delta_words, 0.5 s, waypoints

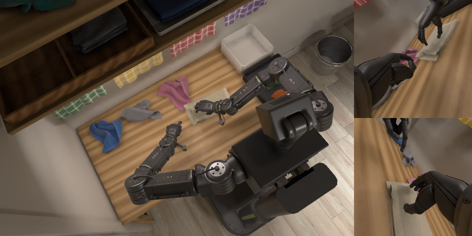R 0 1428 590, -22 97 13, -93 -25 28, 45, tips 11 10 103, 19 68 107, 3 67 105, -11 68 102, -23 70 92. L -132 1404 473, 7 98 19, -12 20 -97, 0, tips 28 -66 79, 24 -92 101, 4 -33 54, -9 -31 49, -19 -31 46. Base. Camera 2288, -9 93 36, 100 10 0

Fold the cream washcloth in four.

R right 7 down 13 near 1 tipnear 2 ccw 24 tipright 8 close 1t502501502i498500499m500500500r500500500l500500500 L right 25 down 45 away 33 tipaway 6 cw 20 tipright 1t500500500i500499500m500500501r500500500l501500500 B500500500
